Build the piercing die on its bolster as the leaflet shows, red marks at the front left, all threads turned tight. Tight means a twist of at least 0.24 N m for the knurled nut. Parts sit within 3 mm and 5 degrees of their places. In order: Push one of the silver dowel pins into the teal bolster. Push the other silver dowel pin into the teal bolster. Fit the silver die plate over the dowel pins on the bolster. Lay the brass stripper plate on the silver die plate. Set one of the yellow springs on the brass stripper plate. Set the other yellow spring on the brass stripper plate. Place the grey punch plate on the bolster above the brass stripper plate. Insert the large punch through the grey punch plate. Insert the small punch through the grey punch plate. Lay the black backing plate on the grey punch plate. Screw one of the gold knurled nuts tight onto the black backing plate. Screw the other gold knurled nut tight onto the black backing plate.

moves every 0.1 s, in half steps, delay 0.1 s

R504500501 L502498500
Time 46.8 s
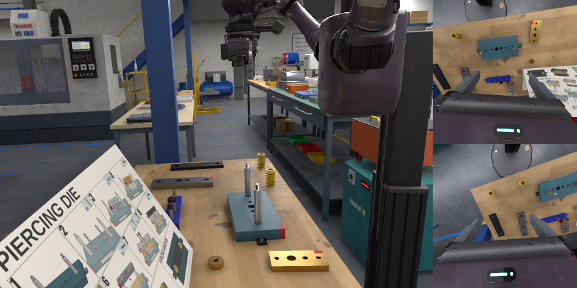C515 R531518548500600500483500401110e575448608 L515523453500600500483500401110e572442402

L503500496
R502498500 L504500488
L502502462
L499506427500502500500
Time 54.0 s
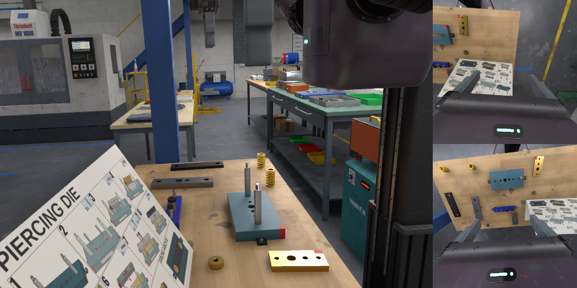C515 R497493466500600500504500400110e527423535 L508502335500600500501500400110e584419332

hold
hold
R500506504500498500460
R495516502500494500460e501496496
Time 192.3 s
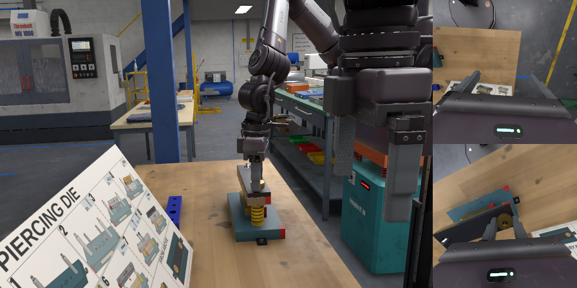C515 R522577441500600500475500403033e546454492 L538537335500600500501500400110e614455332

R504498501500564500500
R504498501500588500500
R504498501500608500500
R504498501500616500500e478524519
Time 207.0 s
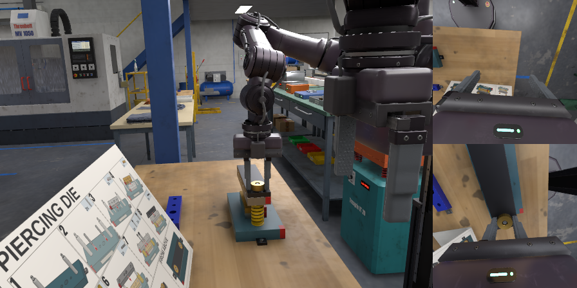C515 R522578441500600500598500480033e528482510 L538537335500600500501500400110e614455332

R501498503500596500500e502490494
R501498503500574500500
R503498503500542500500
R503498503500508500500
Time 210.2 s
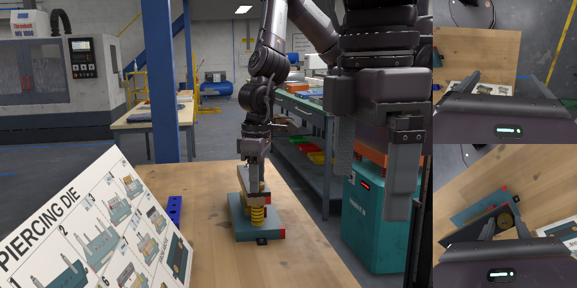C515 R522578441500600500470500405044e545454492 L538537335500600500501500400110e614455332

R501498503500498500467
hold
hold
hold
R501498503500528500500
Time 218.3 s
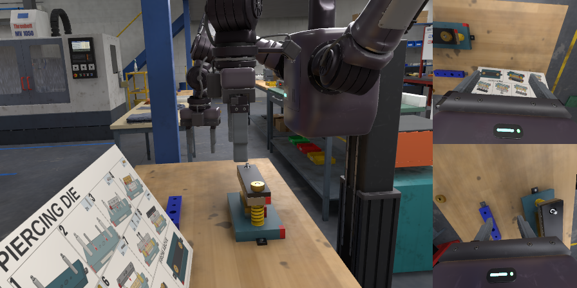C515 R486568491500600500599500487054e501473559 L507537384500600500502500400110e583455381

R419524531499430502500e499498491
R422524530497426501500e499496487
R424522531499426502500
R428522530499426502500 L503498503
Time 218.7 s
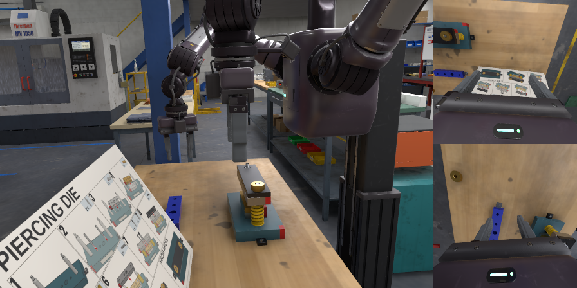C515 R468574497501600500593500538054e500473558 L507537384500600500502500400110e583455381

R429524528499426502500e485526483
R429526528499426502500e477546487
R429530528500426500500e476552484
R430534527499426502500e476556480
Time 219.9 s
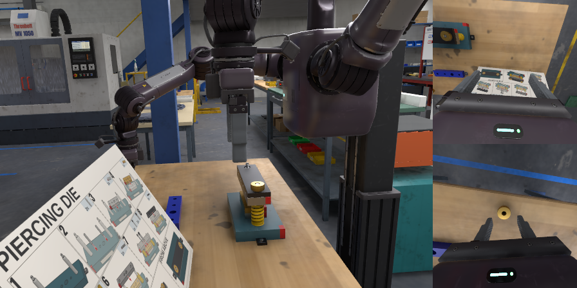C515 R427601512500600500471500596054e491503544 L507537384500600500502500400110e583455381

hold
hold
hold
hold
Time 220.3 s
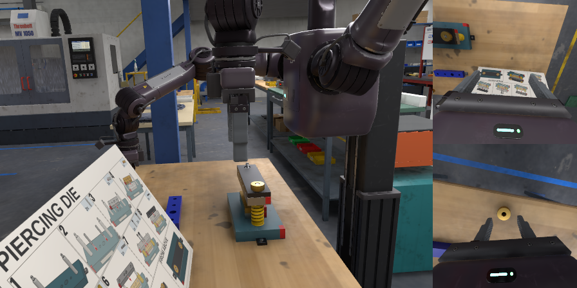C515 R427601512500600500469500595054e491503544 L507537384500600500502500400110e583455381

R504498501
hold
hold
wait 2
R497502501
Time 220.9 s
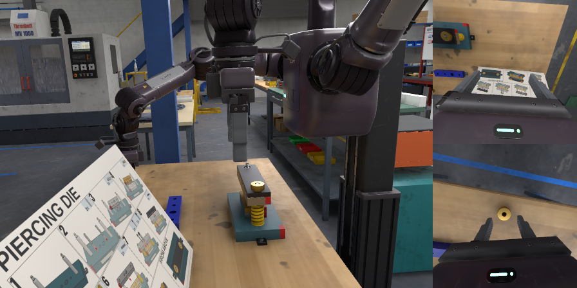C515 R427601512500600500469500595054e491503544 L507537384500600500502500400110e583455381

R494510498
R495522496e501540470
R498528499500500500460
R503524503500500500460
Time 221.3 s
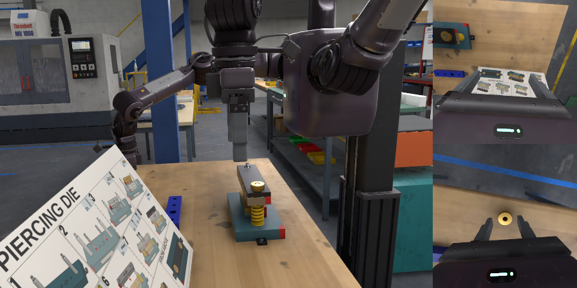C515 R426603511500600500469500595054e491507540 L507537384500600500502500400110e583455381

R503510503500500500460
R503502503500500500460
R506500502500500500462
hold
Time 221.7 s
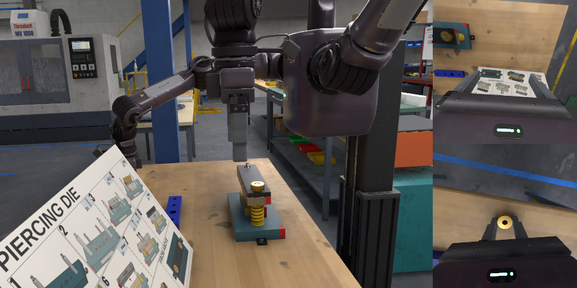C515 R425607511500600500469500595033e491511538 L507537384500600500502500400110e583455381

hold
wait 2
R504492501
R508480501498496499500
R522452498498478499500
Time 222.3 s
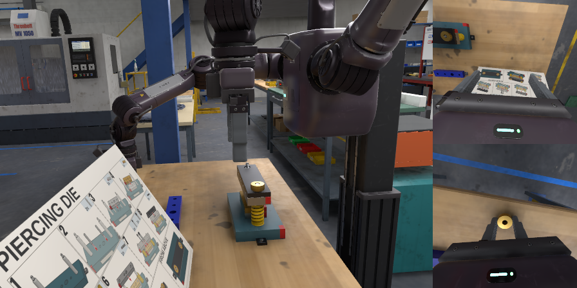C515 R425606511500600500469500595033e491510538 L507537384500600500502500400110e583455381

R543428493499458502500
R570424486500442500500
R590436479500432500500
R596450475500428500500
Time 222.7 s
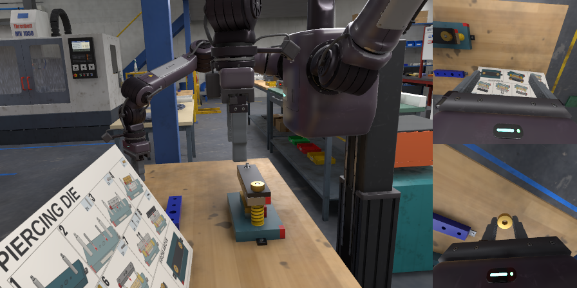C515 R436592508500600500438500578033e492497550 L507537384500600500502500400110e583455381

R596462475501426498500
R594470474501426498500
R591474475501428498500
R589476474501428498500e515460501
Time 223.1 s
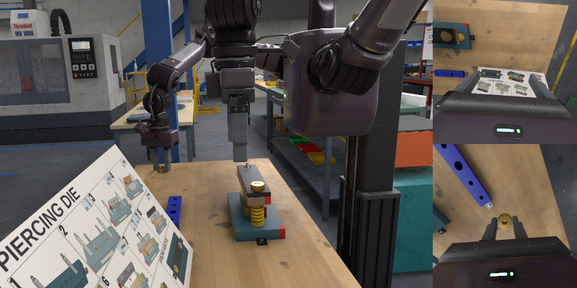C515 R457584502499600500405499533033e495485558 L507537384500600500502500400110e583455381

R588476476501426498500e514460497
R590478477501428498500e514466497
R588478476498428499500e515468495
R588478476498428499500
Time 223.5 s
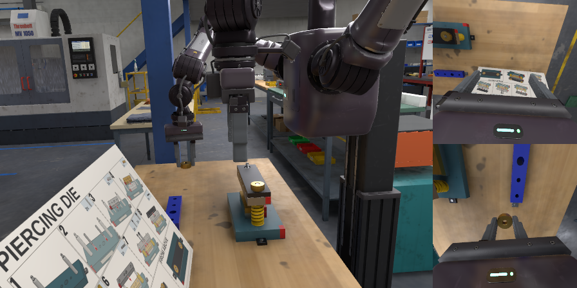C515 R477579496500600500403500477033e499476559 L507537384500600500502500400110e583455381

R591478475501428498500
R596478475501428498500
R596476475500428500500
R603476473500428500500
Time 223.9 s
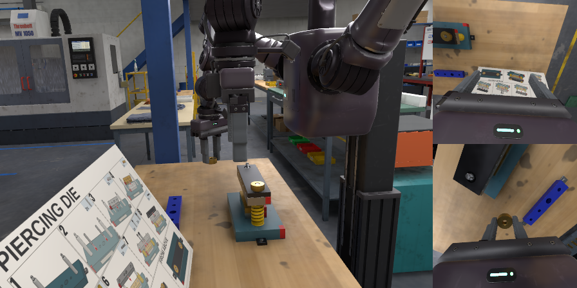C515 R494575491500600500426500433033e502469556 L507537384500600500502500400110e583455381

R605478472501432498500
R593488476501444498500
R571500482498458499500
R540506490498476499500
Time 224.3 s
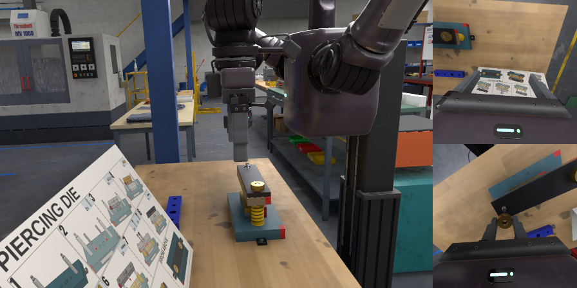C515 R518571484500600501472501404033e505464548 L507537384500600500502500400110e583455381

R514506497
R501502503500498500500
R501500503500500500500
hold
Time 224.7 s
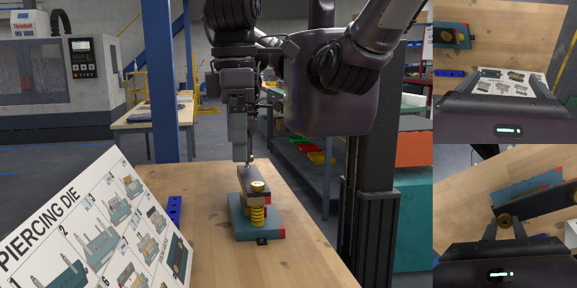C515 R521572483500600500479500402033e505464545 L507537384500600500502500400110e583455381

hold
R501498503
hold
hold
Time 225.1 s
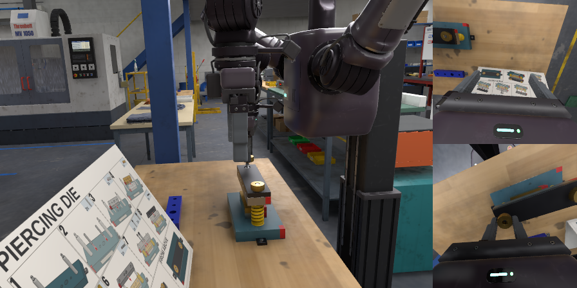C515 R521572483500600500479500402033e505464545 L507537384500600500502500400110e583455381

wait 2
R501500503
R501502503
R499506504
R500508504
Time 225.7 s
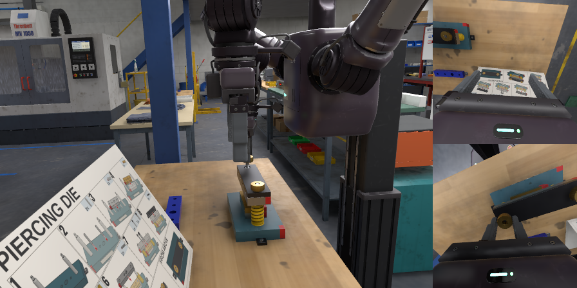C515 R521572483500600500479500402033e504464545 L507537384500600500502500400110e583455381

R503510503
R504510501e499500491
R502510501
R502506501
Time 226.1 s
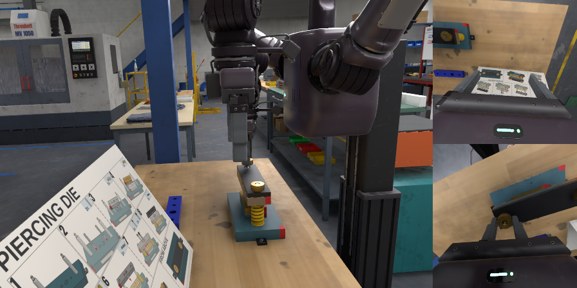C515 R520575483500600500479500402033e504465544 L507537384500600500502500400110e583455381

hold
R501504503
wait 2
R503502503500528500500
R503500503500558500500
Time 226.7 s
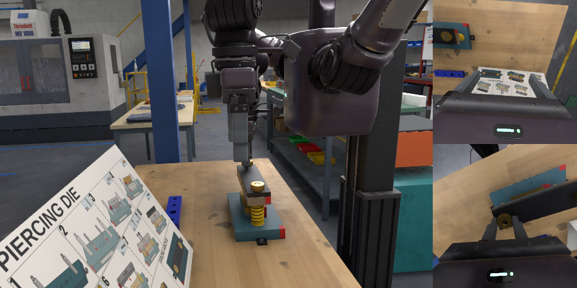C515 R520575483500600500479500402033e504465544 L507537384500600500502500400110e583455381

R503500503500582500500
R503500503500600500500
R501500503500606500500
R501500503500608500500e489520502
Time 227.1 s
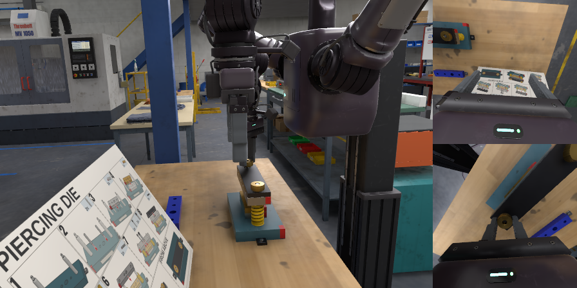C515 R520575483500600500428500431033e501469545 L507537384500600500502500400110e583455381

R501500503500608500500
R501500503500608500500
R501500503500608500500
R501500503500606500500e492518503
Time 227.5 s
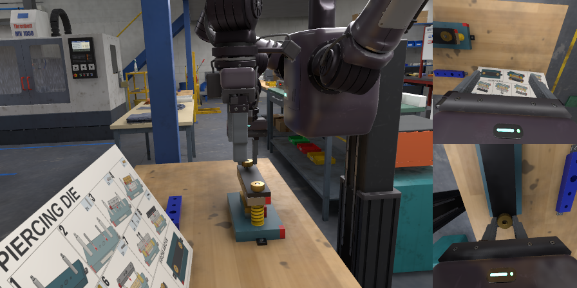C515 R520576483500600500400500507033e499474546 L507537384500600500502500400110e583455381

R501500503500606500500
R501500503500608500500
R501500503500608500500
R501500503500608500500e501496498
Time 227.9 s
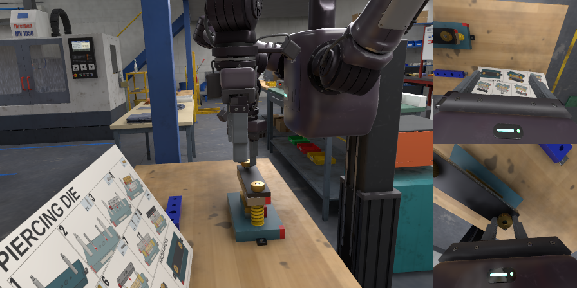C515 R520576483500600500437500578033e497479547 L507537384500600500502500400110e583455381

R501500503500608500500e505488498
R501500503500608500500
R501500503500608500500e500500500
R500500504500608500500e505486498
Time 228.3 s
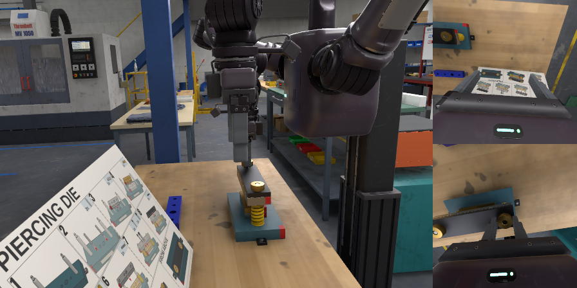C515 R520576483500600500505500600033e496480548 L507537384500600500502500400110e583455381

R502500505500608500500
R502500505500606500500e497508501
R503500503500606500500e504490495
R503500503502608501500
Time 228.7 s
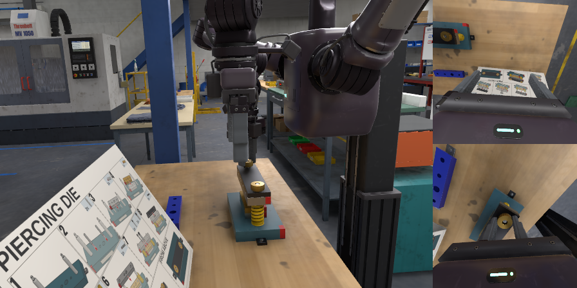C515 R520576483500600500583500556033e496479548 L507537383500600500502500400110e583455381

R503500503502608501500
R503500503500606500510e498506499
R503500503500590500500
R503500503500568500500
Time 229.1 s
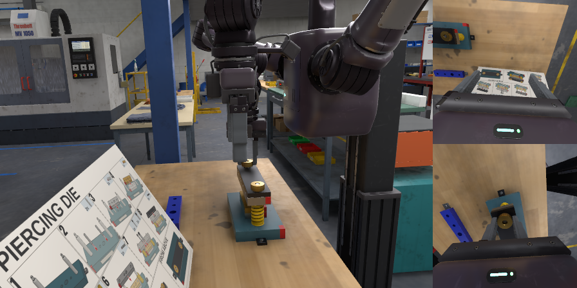C515 R520576483500600500597500477033e496480548 L507537384500600500502500400110e583455381

R501500503500538500500
R501500503500506500500e501496496
R504498501500472500500e504488495
R504498501500440500500
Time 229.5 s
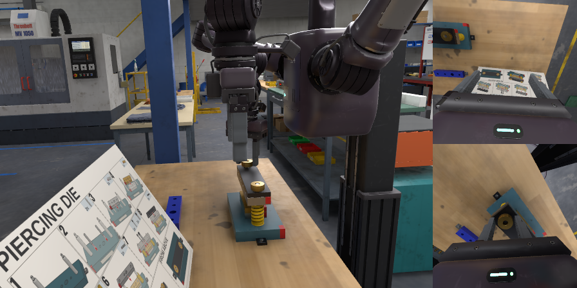C515 R520576483500600500585500448043e496481548 L507537384500600500502500400110e583455381

R502500501500412500500
R501500503500394500500e510478497
R501498503500386500500
R501498503498384499500
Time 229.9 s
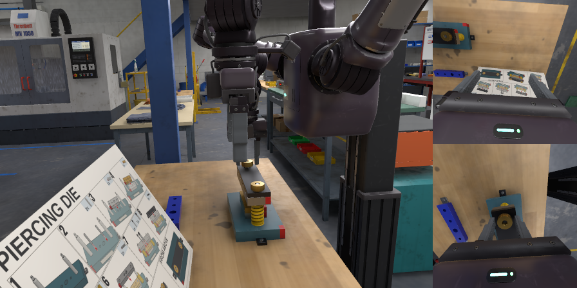C515 R520576483500600500600500508043e497477547 L507537384500600500502500400110e583455381

R501500503498384499500e512476496
R501500503499384502500
R502498501499384502500
R502498501500384500500e514476492
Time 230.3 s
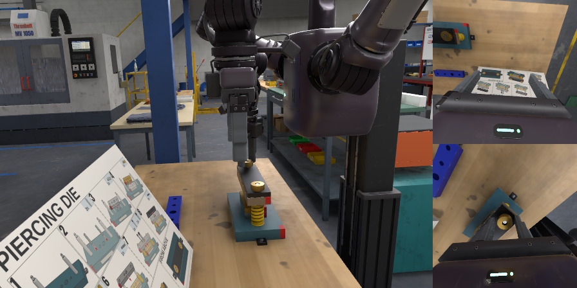C515 R520576483500600500556500583043e500472546 L507537384500600500502500400110e583455381

R501498503500384500500
R503500503500384500500
R504500501500384500500e514476491
R502498501500384500500
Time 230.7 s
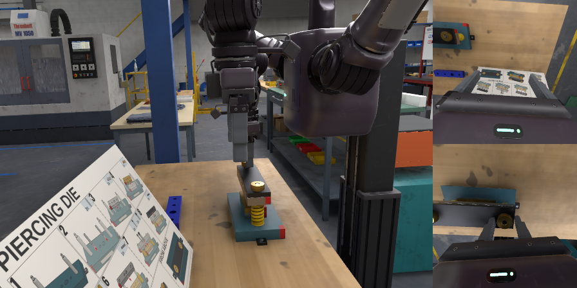C515 R520576483500600500471500596043e503467544 L507537384500600500502500400110e583455381

R502498501500384500500
R503500503498384499500e518476492
R503500503498384499500
R501498503500384500500
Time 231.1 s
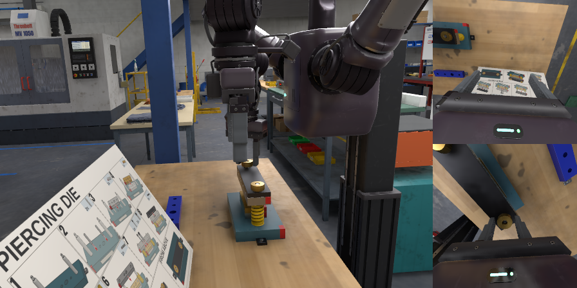C515 R520576483500600500412500547043e507461542 L507537384500600500502500400110e583455381

R501498503500384500500e522476487
R501500503500384500500
R504500501500384500500
R503498503500386500500e525478486
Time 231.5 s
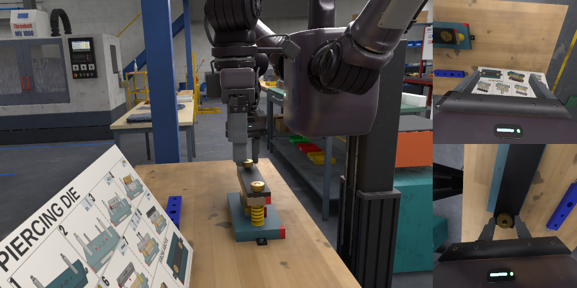C515 R520576483500600500413500450043e511456539 L507537384500600500502500400110e583455381

R501498503500384500500
R501500503500386500460
R501500503500404500460
R501498503500428500460e517486489
